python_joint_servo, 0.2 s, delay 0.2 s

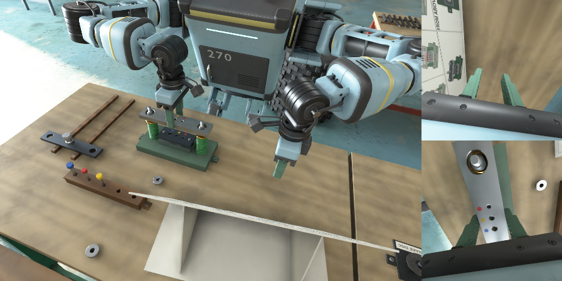R joints 123 28 -92 113 95 -89 -6, 429 -81 135, 0 0 -100, 100 1 0, 48. L joints 133 49 -107 107 99 -83 -35, 494 250 132, 0 0 -100, -100 0 0, 38. Torso joints 405. Base. Camera 931 205 617, -67 -22 -71, -35 94 4
right.servo_j([2.146, 0.495, -1.611, 1.976, 1.659, -1.545, -0.103])
right.gripper.move(0.048)
left.servo_j([2.320, 0.857, -1.866, 1.864, 1.723, -1.443, -0.603])
left.gripper.move(0.038)
torso.move(0.405)
base.move(0.000, 0.000, 0.000)

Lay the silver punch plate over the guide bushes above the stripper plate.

right.servo_j([2.126, 0.493, -1.639, 1.978, 1.631, -1.517, -0.099])
right.gripper.move(0.037)
left.servo_j([2.316, 0.857, -1.869, 1.865, 1.720, -1.439, -0.602])
torso.move(0.407)
